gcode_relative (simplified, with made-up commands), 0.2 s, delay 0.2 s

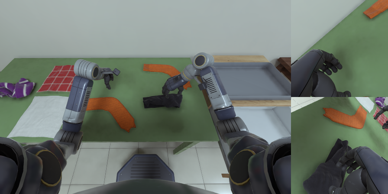R 471 -156 882, 1 -11 -99, -9 99 -11, 44, tips 15 18 124, 21 76 125, 4 76 125, -12 77 121, -28 79 110. L 544 208 903, -1 0 -100, -100 0 1, 53, tips 15 -13 125, 21 -81 126, 4 -81 125, -13 -81 122, -27 -83 109. Base. Head 0 56. Camera 105 0 1411, 56 0 -83, 0 -100 0

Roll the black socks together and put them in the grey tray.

T1 G91 G1 X-1.3 Y-1.2 Z-15.0 A-0.8 B0.0 C0.1 S46.9
T2 G91 G1 X0.0 Y0.0 Z0.0 A0.0 B0.0 C0.0 S52.8
